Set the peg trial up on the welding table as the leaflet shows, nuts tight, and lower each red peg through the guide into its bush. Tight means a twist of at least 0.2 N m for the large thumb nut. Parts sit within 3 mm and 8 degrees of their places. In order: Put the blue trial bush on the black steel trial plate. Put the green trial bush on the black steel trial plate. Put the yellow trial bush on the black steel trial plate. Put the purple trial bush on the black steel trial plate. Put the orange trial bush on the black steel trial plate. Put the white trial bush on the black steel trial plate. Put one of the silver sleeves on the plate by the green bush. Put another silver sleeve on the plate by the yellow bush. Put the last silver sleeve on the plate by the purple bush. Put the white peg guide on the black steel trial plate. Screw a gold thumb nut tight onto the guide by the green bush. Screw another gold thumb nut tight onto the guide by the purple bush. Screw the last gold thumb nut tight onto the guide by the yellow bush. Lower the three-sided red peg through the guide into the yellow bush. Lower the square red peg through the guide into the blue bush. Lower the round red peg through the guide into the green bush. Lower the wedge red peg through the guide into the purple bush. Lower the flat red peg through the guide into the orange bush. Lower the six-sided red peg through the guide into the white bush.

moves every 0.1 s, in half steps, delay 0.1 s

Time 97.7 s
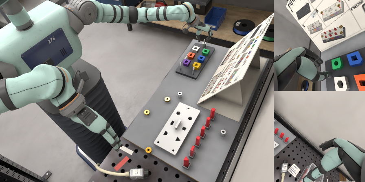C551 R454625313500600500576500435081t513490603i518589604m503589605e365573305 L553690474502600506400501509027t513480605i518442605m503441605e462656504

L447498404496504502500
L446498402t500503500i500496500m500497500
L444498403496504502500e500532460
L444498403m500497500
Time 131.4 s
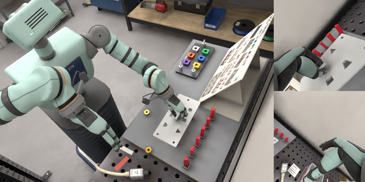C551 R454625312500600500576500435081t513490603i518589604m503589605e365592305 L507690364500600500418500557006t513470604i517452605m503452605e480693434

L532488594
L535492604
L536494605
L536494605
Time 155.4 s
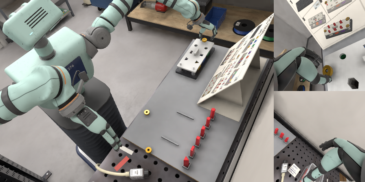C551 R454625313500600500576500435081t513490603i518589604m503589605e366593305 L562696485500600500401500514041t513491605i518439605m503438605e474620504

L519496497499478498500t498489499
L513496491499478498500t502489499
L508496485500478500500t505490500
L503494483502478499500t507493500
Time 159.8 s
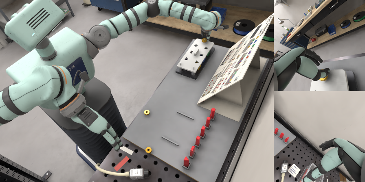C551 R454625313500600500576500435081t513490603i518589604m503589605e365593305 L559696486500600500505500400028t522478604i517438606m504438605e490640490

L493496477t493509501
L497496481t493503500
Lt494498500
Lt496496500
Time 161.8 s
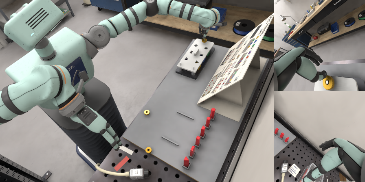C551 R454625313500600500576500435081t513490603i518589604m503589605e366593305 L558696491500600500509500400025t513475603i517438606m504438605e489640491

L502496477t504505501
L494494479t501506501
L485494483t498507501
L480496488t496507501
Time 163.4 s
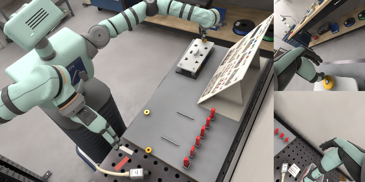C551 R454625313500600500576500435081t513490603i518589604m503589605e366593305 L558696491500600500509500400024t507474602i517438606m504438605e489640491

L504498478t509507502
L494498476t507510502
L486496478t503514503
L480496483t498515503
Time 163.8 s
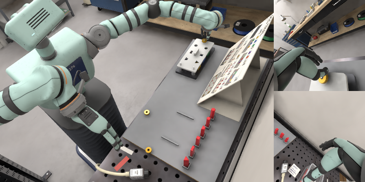C551 R455625313500600500576500435081t513490603i518589604m503589605e365593305 L559696487500600500510500400023t520473603i517438606m504438605e491641488

L476498492t496514502
L474498502t492509501
L477496512t494505500
L482496518t493500499
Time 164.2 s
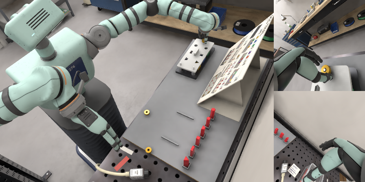C551 R454625313500600500576500435081t513490603i518589604m503589605e365593305 L555697486501600500509500400040t517490605i517438606m504438605e489639491

L492496520t494496499
L500496522t495492499
L506496521t498489499
L514496518t502486500
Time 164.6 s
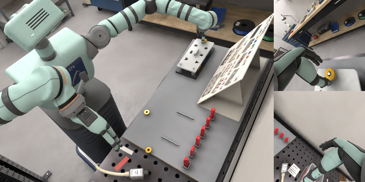C551 R454625313500600500576500435081t513490603i518589604m503589605e365593305 L554697489500600500509500400045t506495604i517438606m504438605e488638493

L519496511t507485500
L521496503t512483500
L521498494t515486500
L520498486t518488501
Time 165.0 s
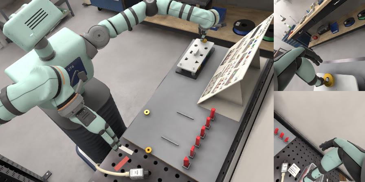C551 R453624313500600500576500435081t513490603i518589604m503589605e366593305 L557696491500600500509500400035t496485602i517438606m504438605e489640491

L513498482t522490501
L506498481t525493502
L503500483t527497502
L497500486t528501503
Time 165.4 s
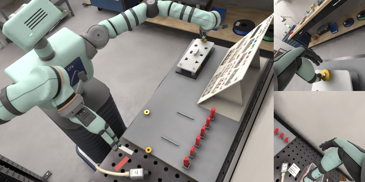C551 R453624313500600500576500435081t513490603i518589604m503589605e366593305 L557696487500600501508501400022t497472600i517438606m504438605e491641489

L497500481t530505503
L505500475t529509503
L512502478t527512502
Lt525510500
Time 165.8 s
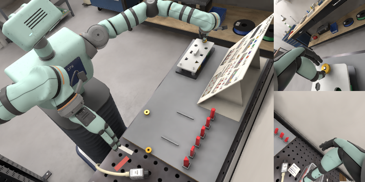C551 R453625313500600500576500435081t513490603i518589604m503589605e366593305 L556695483500600500509500400024t516474603i517438606m504438605e491640489

Lt510511500
Lt490505502
Lt483502502
Lt484500501
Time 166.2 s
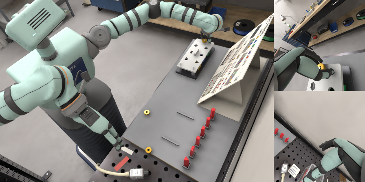C551 R455625313500600500576500435081t513490603i518589604m503589605e366593305 L558697483500600500509500400034t525484604i517438606m504438605e491641488

hold
L496496497
L496494500
hold
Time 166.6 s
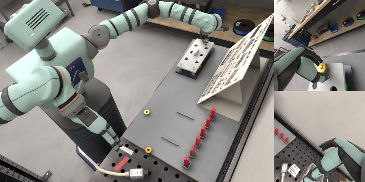C551 R454625313500600500576500435081t513490603i518589604m503589605e365593305 L557696482500600500510500400033t513484604i517438606m504438605e491641488

hold
L495496498
hold
L496496506
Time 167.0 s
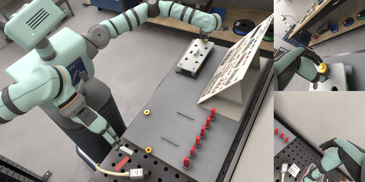C551 R454625313500600500576500435081t513490603i518589604m503589605e365593305 L557696483500600500510500400033t513484604i517438606m504438605e491640488

L494496519
L487496518
L480496513
L478496514t498496500
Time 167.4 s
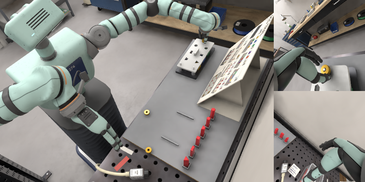C551 R454625313500600500576500435081t513490603i518589604m503589605e365593305 L556696485500600500509500400037t514487605i517438606m504438605e490639490

L482496518t498494500
L491496522
L499496525t500492499
L506496521t502491499
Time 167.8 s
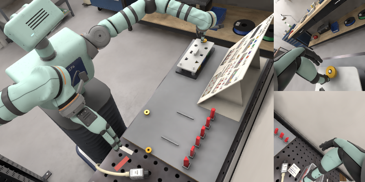C551 R454625313500600500576500435081t513490603i518589604m503589605e365593305 L553696489500600500509500400038t509488605i517438606m504438605e488637494

L514496515t504491499
L519498506t505494500
L521496501t510495500
L521496492
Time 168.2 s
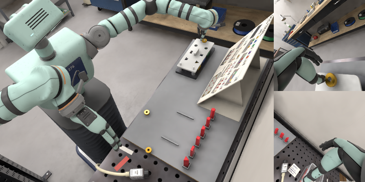C551 R454625313500600500576500435081t513490603i518589604m503589605e366593305 L556696491500600500509500400031t501482603i517438606m504438605e488639493

L517496485t517498501
L512496478t520500502
L506496477t522503502
L498496479t523507503
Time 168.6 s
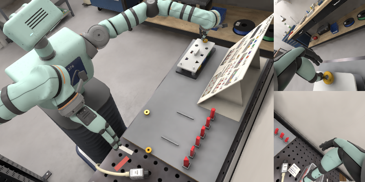C551 R454624313500600500576500435081t513490603i518589604m503589605e366593305 L558696489500600501508501400022t501473601i517438606m504438605e490641490

L492498479t524512503
L495498476t522515503
L503498471t521519502
L508498471t520524503
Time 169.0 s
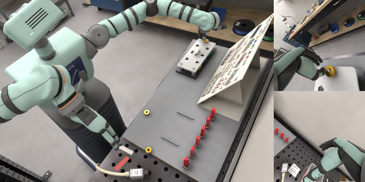C551 R454624313500600500576500435081t513490603i518589604m503589605e366593305 L556696486500600501509501400017t513468601i517438606m504438605e490640490

Lt518527502
Lt518527502
Lt514517498
Lt492497501
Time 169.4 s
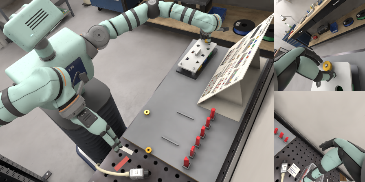C551 R455625312500600500576500435081t513490603i518589604m503589605e366593305 L558696482500600500509500400043t530493604i517438606m504438605e491641488

Lt485490501
L490492503t485488501
L493494504t490493500
Lt494496500
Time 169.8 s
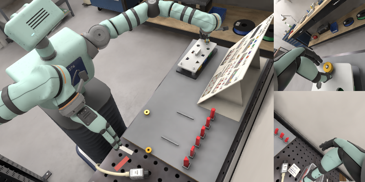C551 R454624313500600500576500435081t513490603i518589604m503589605e365593305 L557696483500600500510500400036t517486605i517438606m504438605e491640489

hold
L498498501
hold
Lt500499500i500502500m500501500
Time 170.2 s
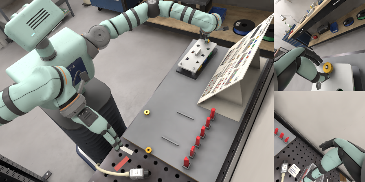C551 R455625313500600500576500435081t513490603i518589604m503589605e365593305 L557696483500600500510500400033t513484605i517438606m504438605e491640489

Lt500497499i500503499
Lt500492499i500506499m500502500
Lt501488497i500508498m500503499
Lt501487497i500507498m500504499
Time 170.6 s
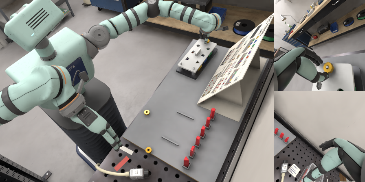C551 R454625313500600500576500435081t513490603i518589604m503589605e365593305 L557696483500600500510500400028t512481604i517442605m504439605e491640489

L496496502500502500500i500505499
L497494504500504500500t502489498i500504500m500503500
L497494504500520500500i500503500m500503500
L497494504500542500500t503490498i500503500m500503500
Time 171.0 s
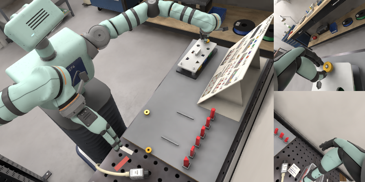C551 R454625313500600500576500435081t513490603i518589604m503589605e365593305 L557696483500600500506500400016t511475603i517449604m504443604e491640489

L497494504499566498500t503490498i500503500m500503500
L496494502499586498500i500503500m500503500
L496494500500596500500t502492498i500503499m500503499
L496494497500600500500t501494498i500505498m500503499
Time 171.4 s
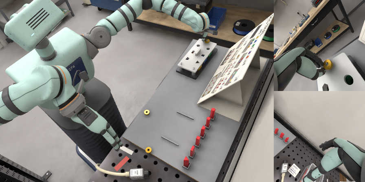C551 R454625313500600500576500435081t513490603i518589604m503589605e365593305 L557696484500600500453500412006t513467602i517451604m504447604e484633498

L497496495499600498500t501497500i500505499
L496496493497598499500t500499500i500505499m500501500
L495494491498588501500t499511504i501497501m500498502
L499494489498570501500i501496501
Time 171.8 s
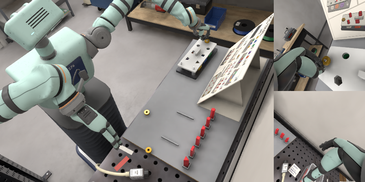C551 R454624314500600500576500435081t513490603i518589604m503589605e366593305 L556697485500600501405500467001t514463601i516451604m504449603e474620504

L501494488497544499500i502496501
hold
L498494483497504499500i503499501
L498494483
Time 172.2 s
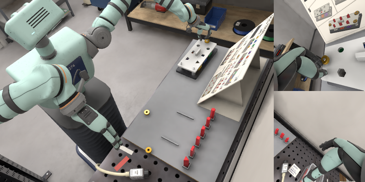C551 R454624314500600500576500435081t513490603i518589604m503589605e366593305 L556696485500600501400500493014t512474605i515447605m504447605e471616504

Li504499501
Li504499500
Lt500506500i505493500m500494500
Lt500512500i506486499m500488500
Lt500512500i506482499m500488500
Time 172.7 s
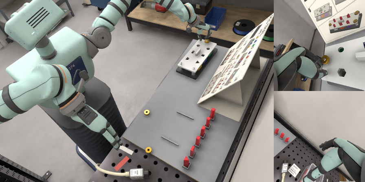C551 R454624314500600500576500435081t513490603i518589604m503589605e365593305 L556696485500600501400500493016t512475605i516446605m504446605e471616504

Li507483499
L499496485i507489499
Li505498500
Li500502501
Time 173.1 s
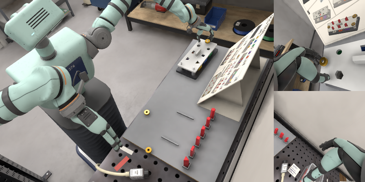C551 R454625312500600500576500435081t513490603i518589604m503589605e365593305 L557696482500600500400500494044t512486605i522426604m504434605e472616504

Li496507501
Li496508501
Li496510501
L496492500i496511500
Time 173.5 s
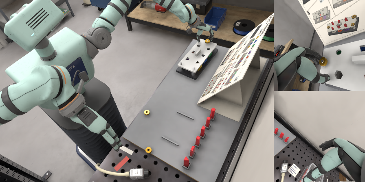C551 R454625313500600500576500435081t513490603i518589604m503589605e365593305 L557696483501600500400501494044t512487605i522427605m504434605e472616504

L494484501i496511500
L494470501i496512499
L494458501i497513499
L496462500i499502500
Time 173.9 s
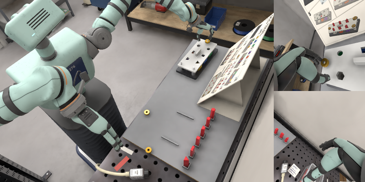C551 R455625313500600500576500435081t513490603i518589604m503589605e365593305 L557693483500600500400500494040t512487605i517435606m504434605e471615504

L498472501i501496500
L500484500
L499492498
Li501498500
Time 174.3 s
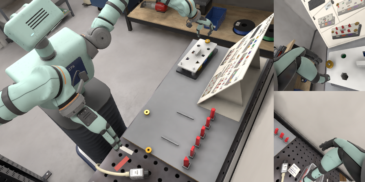C551 R454625313500600500576500435081t513490603i518589604m503589605e366593305 L556688483500600500400500494040t512487605i517436605m504434605e469613504

hold
hold
hold
hold
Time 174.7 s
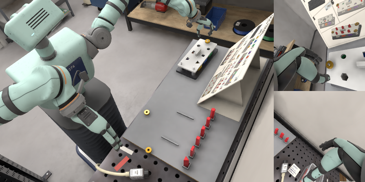C551 R454625313500600500576500435081t513490603i518589604m503589605e365593305 L556688483500600500400500494040t512487605i518434605m504434605e469612504

L501498497
L503500496
L501498497
hold
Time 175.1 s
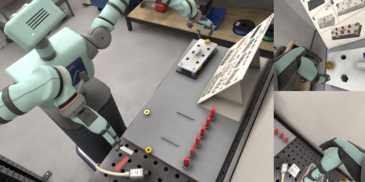C551 R454625313500600500576500435081t513490603i518589604m503589605e365593305 L557688482500600500400500494040t512487605i518434605m504434605e470613504

hold
L496484500
L496470500
L497456499
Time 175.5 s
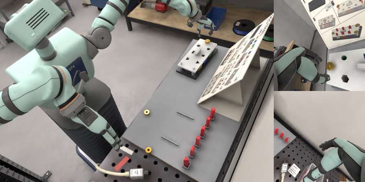C551 R454625313500600500576500435081t513490603i518589604m503589605e365593305 L557686482500600500400500494040t512487605i518434605m504434605e469613504

L497444499
L496450500
L496464500
L497480499
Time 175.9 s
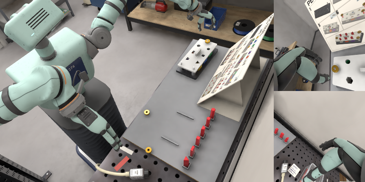C551 R454625313500600500576500435081t513490603i518589604m503589605e365593305 L557676482501600500400501494040t512487605i518434605m504434605e467609504

hold
hold
hold
hold
L492506479497504504500
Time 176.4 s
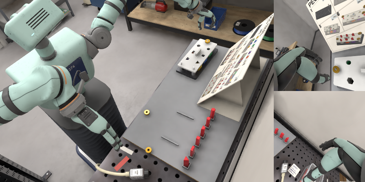C551 R454625313500600500576500435081t513490603i518589604m503589605e366593305 L557675482500600500400500494040t512487605i518434605m504434605e466609504

L476530427493514513500
L451552359489526523500
L420556294488542529500
L384536254488558529500e571588477
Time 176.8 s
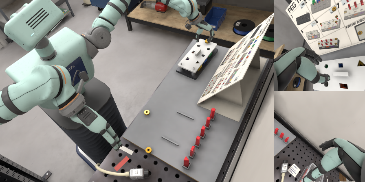C551 R454625313500600500576500435081t513490603i518589604m503589605e365593305 L549684459487599495401488509040t512487605i518434605m504434605e471614503

L350502240491568522500e579588453
L326462254495576507500e583586424
L317434294495578491500e575578408
L327418341494570479500e562558401
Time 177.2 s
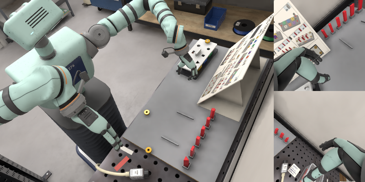C551 R454625313500600500576500435081t513490603i518589604m503589605e365593305 L515682406476597502421479558040t512487605i518434605m504434605e487632494

L354418388490558471500e547540402
L385428428488544472500e532526421
L424450460490528480500e519520441
L462472483494514492500
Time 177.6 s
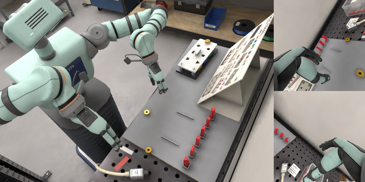C551 R454625313500600500576500435081t513490603i518589604m503589605e365593305 L487667384498600502447497585040t512487605i518434605m504434605e497641473

L488490495497506499500
hold
hold
hold
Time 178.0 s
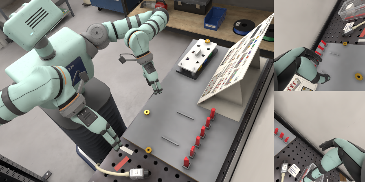C551 R454625313500600500576500435081t513490603i518589604m503589605e365593305 L485665382500600500451500587040t512487605i518434605m504434605e498642470

L506500512500494500500
L519504529500486500500
L535508552500476500500
L550514571500468500500
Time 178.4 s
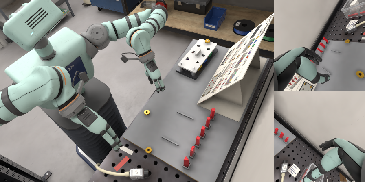C551 R454625313500600500576500435081t513490603i518589604m503589605e365593305 L488666387500600500444500583040t512487605i518434605m504434605e497642474

L557516581500464500500
L560516584502462499500
L562518583502460499500
L562518583501460497500
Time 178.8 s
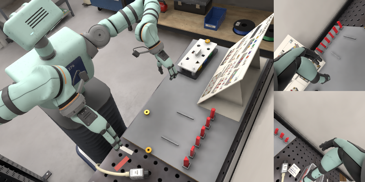C551 R454625313500600500576500435081t513490603i518589604m503589605e365593305 L502671404499600500423500564040t512487605i518434605m504434605e488634492

L560516584501460497500
L560516584500460500500
L561516585500460500500
L561516585502462499500
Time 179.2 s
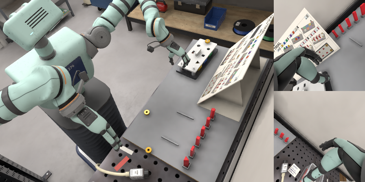C551 R454625313500600500576500435081t513490603i518589604m503589605e365593305 L516675423499600499407500538040t512487605i518434605m504434605e474617502

L560516584502462499500
L560518584502460499500
L563518585502460499500
L563518585502460499500
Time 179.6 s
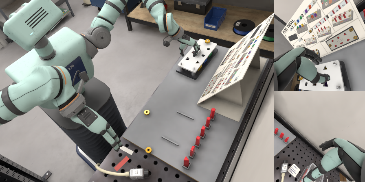C551 R454625313500600500576500435081t513490603i518589604m503589605e365593305 L531680442499600500400499509040t512487605i518434605m504434605e468609502

L560518584501460497500
L560518584501460497500
L560518582502460499500
L560520582500460500500
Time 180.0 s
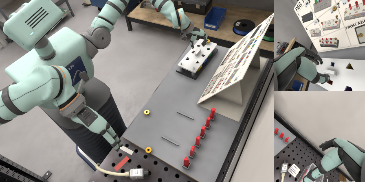C551 R454625313500600500576500435081t513490603i518589604m503589605e365593305 L546684461500600500402500478040t512487605i518434605m504434605e470611502

L558518578500462500500
L552516572502466499500
L538512553502474499500
L521508532502482499500
